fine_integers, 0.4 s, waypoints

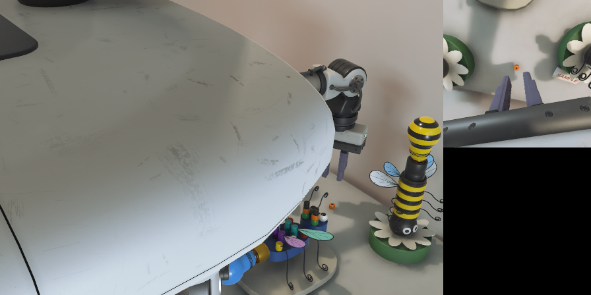R 821 256 864, -1 -1 -100, -42 91 -1, 22. Base. Camera 44 -348 1493, 53 68 -51, 79 -61 0
82097,25577,86432,6734,-30576,190,2229,0,0,0

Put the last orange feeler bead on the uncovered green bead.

83479,25589,79853,6686,-30647,167,2229,-8,19,1
